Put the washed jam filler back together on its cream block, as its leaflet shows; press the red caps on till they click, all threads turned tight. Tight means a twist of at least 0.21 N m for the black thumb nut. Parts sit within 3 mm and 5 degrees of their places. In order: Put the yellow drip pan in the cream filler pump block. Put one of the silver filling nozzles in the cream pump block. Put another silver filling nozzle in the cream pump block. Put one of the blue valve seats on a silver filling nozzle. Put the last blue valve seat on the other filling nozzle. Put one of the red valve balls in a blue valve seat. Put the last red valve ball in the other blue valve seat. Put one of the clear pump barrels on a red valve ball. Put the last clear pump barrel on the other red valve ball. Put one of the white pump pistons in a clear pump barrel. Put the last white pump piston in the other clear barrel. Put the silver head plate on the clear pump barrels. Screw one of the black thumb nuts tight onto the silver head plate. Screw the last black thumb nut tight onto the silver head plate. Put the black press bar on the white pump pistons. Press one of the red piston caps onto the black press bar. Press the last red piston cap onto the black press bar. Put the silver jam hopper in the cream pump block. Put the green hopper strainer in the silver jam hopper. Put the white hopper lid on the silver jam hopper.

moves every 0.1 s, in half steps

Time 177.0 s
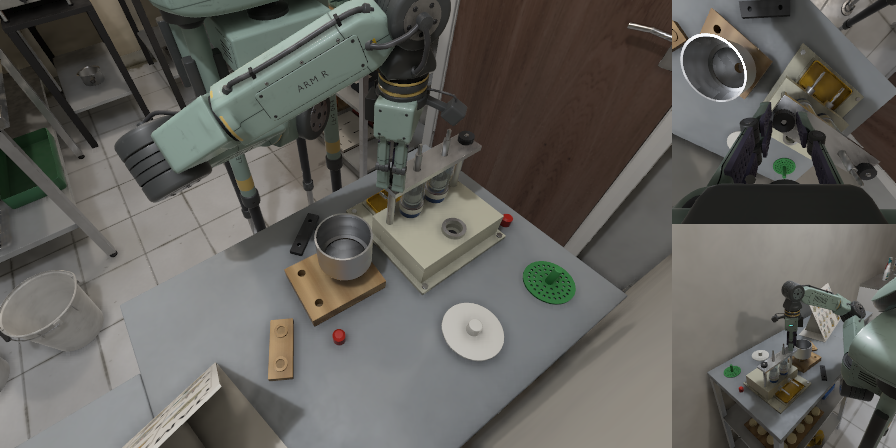C552 R517605359500600500528500596029e437582345

R500500500500472500500
R498500501500534500500e486476518
R500500500500584500500e472446540
R499500498498612501497e466428556
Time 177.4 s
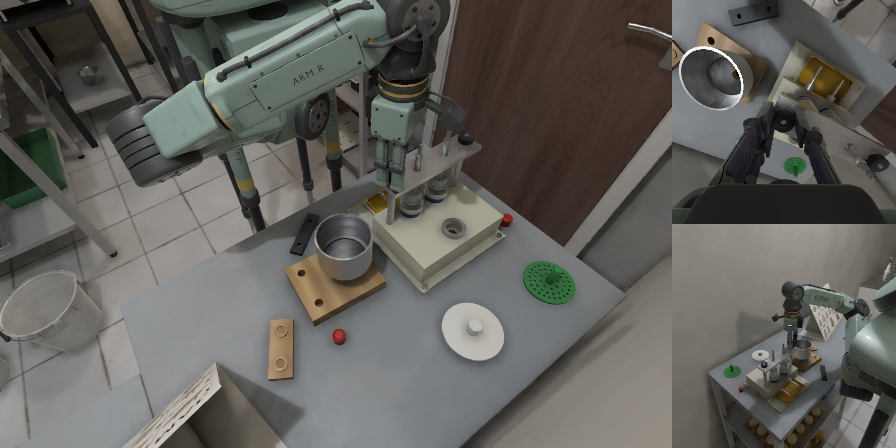C552 R517605359500600500557500582026e434577348

R500500497500622500500e477444546
R500500497500622500500e491476521
R500500497500624500500e499494506
R500500497498620501500e500502497
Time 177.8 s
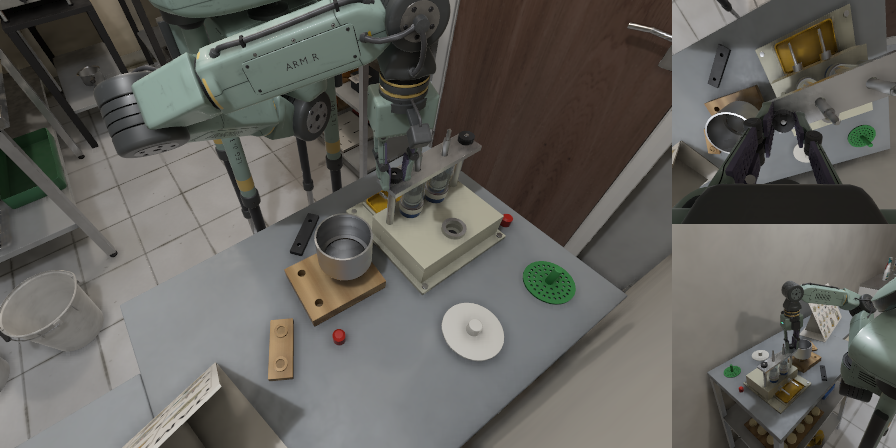C552 R518605359500600500600500508026e431570354

R500500497498622501500e500502497
R499500498500622500500e498498501
R499500498500622500500e498500501
R499500498498622501500e500500500
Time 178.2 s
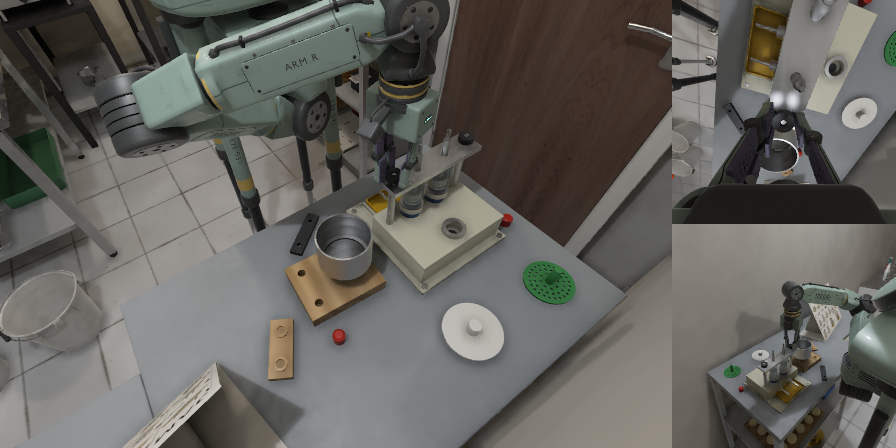C552 R518605359500600500576500435026e431570354

R499500498498618501500e502504496
R499500498500618500500e499502498
R499500498500622500500e496496505
R499500498500624500500e498500501
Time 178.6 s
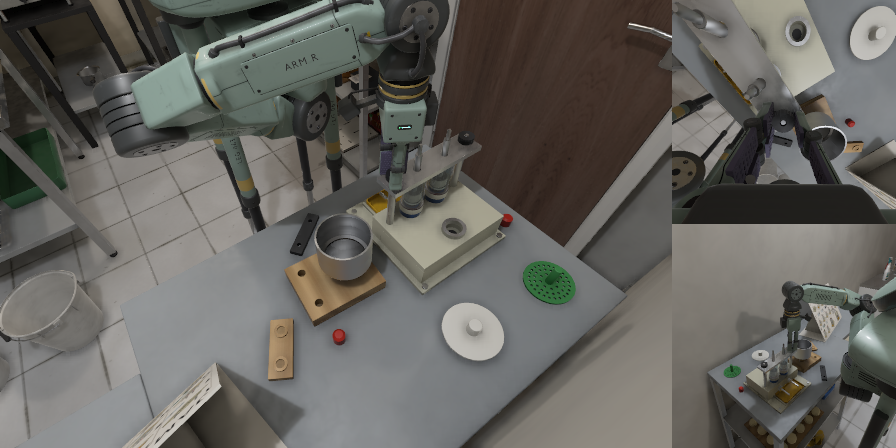C552 R517605358500600500489500401026e431570354

R499500498498622501500e498500501
R499500498500620500500e498496504
R499500498500620500500e498498501
R500500500500618500500e498498501
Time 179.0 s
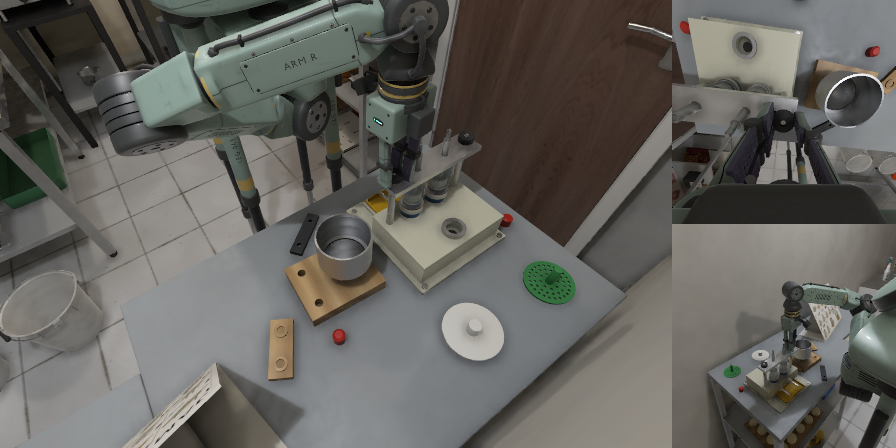C552 R517605358500600500424500435026e431570354

R500500500498622501500e500504497
R500500500498622501500e500500500
R500500500500622500500e500504497
R500500500499620498500e498500501
